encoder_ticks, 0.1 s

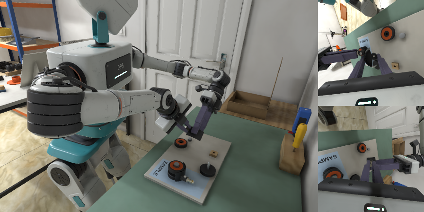R joints 108 47 -113 124 -91 30 -68, 428 -10 955, 24 67 -70, 46 56 69, 9. L joints 72 33 -69 83 113 -78 25, 469 25 920, -23 -65 -72, 25 68 -69, 46. Torso joints 323. Base. Camera 520 -706 1372, -26 87 -43, 95 30 4
3279,2586,764,3463,1017,2393,1270,9,2865,2424,1258,2994,3330,1155,2329,46,323,0,0,2048

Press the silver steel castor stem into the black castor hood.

3274,2575,762,3455,1011,2391,1275,0,2865,2420,1262,2999,3341,1160,2336,36,323,0,0,2048
